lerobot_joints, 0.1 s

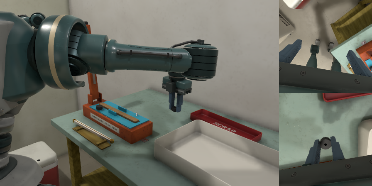R joints 42 86 -51 98 -94 81 -128, 379 -498 76, 0 0 -100, -65 -76 0, 25. L joints 87 26 -77 93 88 -102 66, 473 87 192, 0 0 -100, 0 -100 0, 110. Torso joints 394. Base. Camera -517 -463 462, 93 11 -34, 12 -99 0
{"right_j1.pos": 41.9, "right_j2.pos": 86.1, "right_j3.pos": -51.1, "right_j4.pos": 98.3, "right_j5.pos": -94.2, "right_j6.pos": 81.3, "right_j7.pos": -127.7, "right_grip.pos": 23, "left_j1.pos": 86.9, "left_j2.pos": 26.1, "left_j3.pos": -76.6, "left_j4.pos": 93.0, "left_j5.pos": 87.8, "left_j6.pos": -102.1, "left_j7.pos": 66.4, "left_grip.pos": 100, "t1.pos": 393.7, "forward.pos": 0.0, "left.pos": 0.0, "turn_left.pos": 0.0}

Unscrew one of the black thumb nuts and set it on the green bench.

{"right_j1.pos": 38.7, "right_j2.pos": 84.4, "right_j3.pos": -53.2, "right_j4.pos": 96.7, "right_j5.pos": -96.3, "right_j6.pos": 76.0, "right_j7.pos": -127.8, "right_grip.pos": 10, "left_j1.pos": 86.9, "left_j2.pos": 26.1, "left_j3.pos": -76.6, "left_j4.pos": 93.1, "left_j5.pos": 87.8, "left_j6.pos": -102.1, "left_j7.pos": 66.4, "left_grip.pos": 100, "t1.pos": 393.7, "forward.pos": 0.1, "left.pos": 0.0, "turn_left.pos": 0.0}
